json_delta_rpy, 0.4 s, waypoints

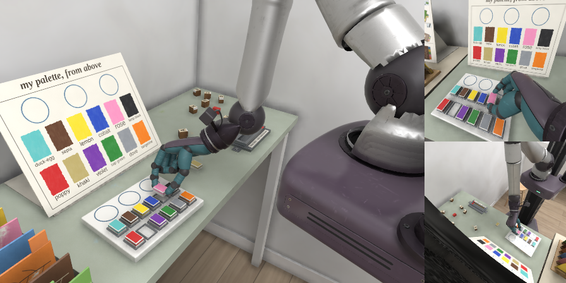R 412 174 48, -12 59 -80, 98 20 0, 14, tips 15 27 124, 15 66 125, 6 45 63, -10 42 56, -22 42 51. Base. Camera -51 503 496, 60 -62 -50, -69 -72 6

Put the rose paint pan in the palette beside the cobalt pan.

{"arm": {"position": {"x": -0.3, "y": -0.6, "z": -6.3}, "rotation": {"roll": 0.0, "pitch": 0.1, "yaw": -0.7}, "grip": 0.00, "thumb": {"thumb_x": 1.3, "thumb_y": 17.4, "thumb_z": -4.9}, "index": {"index_x": 1.8, "index_y": -16.4, "index_z": -5.2}, "middle": {"middle_x": 0.0, "middle_y": 0.0, "middle_z": -0.1}, "ring": {"ring_x": -0.5, "ring_y": -0.5, "ring_z": 0.6}, "little": {"little_x": 0.3, "little_y": 0.0, "little_z": -0.1}}, "base": {"forward": 0.1, "left": 0.0, "turn_left": 0.0}}
